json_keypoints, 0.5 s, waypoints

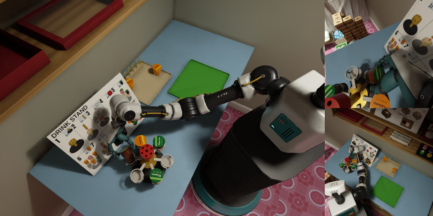R 628 -291 931, -20 63 -75, 89 -20 -40, 68, tips 15 5 124, 24 89 126, 6 88 125, -10 40 66, -21 39 60. Base. Camera 627 39 1745, -27 -46 -84, -87 50 0
{"arm": {"points": [651.6, -367.3, 1021.2, 588.2, -282.8, 949.2, 667.0, -300.1, 913.5], "thumb": [15.1, 5.2, 124.4], "index": [23.7, 88.7, 125.7], "middle": [6.5, 88.1, 125.5], "ring": [-9.9, 40.1, 66.2], "little": [-20.8, 38.8, 59.7]}, "base": [0.0, 0.0, 0.000]}

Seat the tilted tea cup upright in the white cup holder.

{"arm": {"points": [651.7, -367.6, 1021.4, 594.4, -284.4, 946.7, 660.9, -299.0, 916.5], "thumb": [15.2, 12.6, 124.4], "index": [23.7, 82.5, 125.7], "middle": [6.4, 79.4, 125.5], "ring": [-10.0, 39.9, 65.8], "little": [-21.1, 38.8, 59.2]}, "base": [0.1, 0.0, 0.000]}
